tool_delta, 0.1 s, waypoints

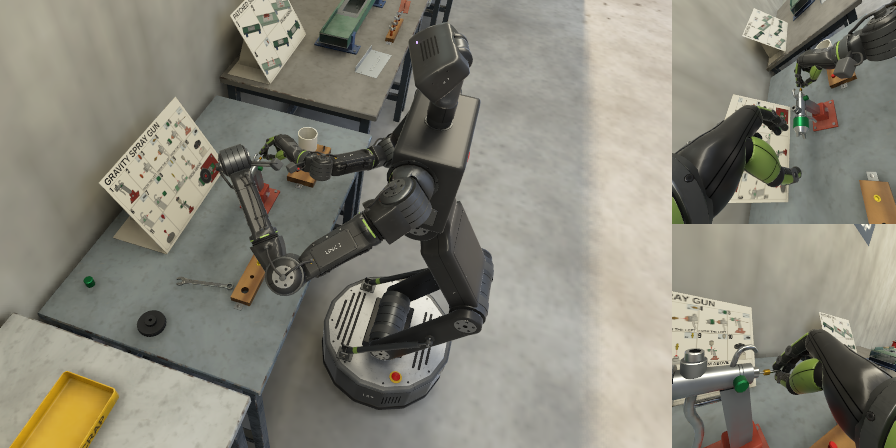R -166 1110 1205, -72 65 24, -31 -62 72, 0, tips 15 40 124, 25 52 126, 6 51 124, -10 40 60, -21 40 54. L -211 1006 972, -12 99 4, 11 6 -99, 62, tips 15 -8 124, 24 -85 126, 7 -86 125, -10 -40 66, -21 -39 60. Base. Camera 2042, 4 77 64, 100 -6 0

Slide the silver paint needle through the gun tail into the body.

R508497497500499499501t501506498i498494498m500500501r499502498l500500499 L501500500500501500501t500500500i500500500m500500500r500500500l500500500 B500500500
